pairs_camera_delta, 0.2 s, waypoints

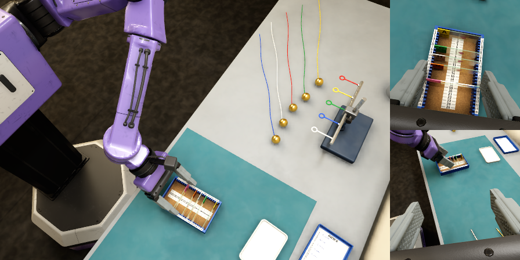R -292 280 472, 68 -22 70, 68 55 -49, 94. L -34 163 762, 59 64 49, -51 77 -38, 74. Camera 1603, -3 -46 -89

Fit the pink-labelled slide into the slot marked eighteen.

R: position x=+0 y=+0 z=+0 | L: position x=+0 y=+4 z=+8 grip=-4
